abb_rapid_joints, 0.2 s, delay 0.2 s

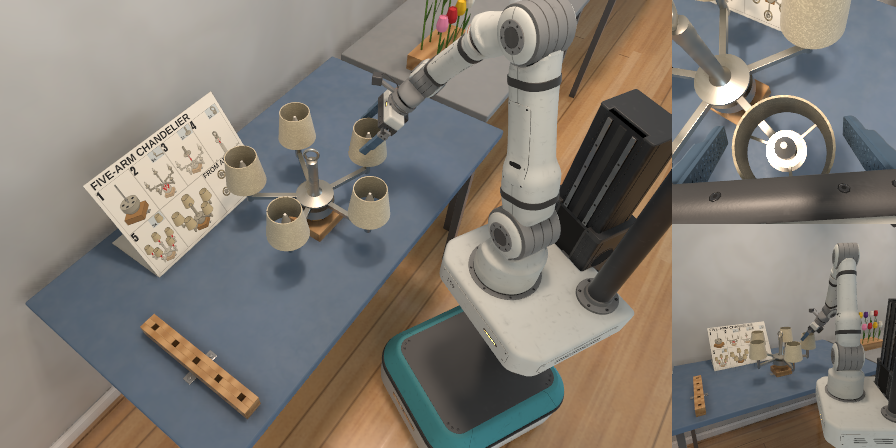R joints 89 13 129 66 36 65, 188 -453 234, 55 -30 -78, -48 -87 0, 110. Torso joints 464. Base. Camera 676 426 1157, -25 -56 -79, -90 43 -2
MoveAbsJ [89.0,12.9,128.8,66.1,36.2,65.1], vmax, fine, tool0;
g_MoveTo 109.6;
Set_torso [463.8];
Set_base [0.0,0.0,0.0];

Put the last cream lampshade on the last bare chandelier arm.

MoveAbsJ [89.1,11.5,128.5,64.1,37.0,67.7], vmax, fine, tool0;
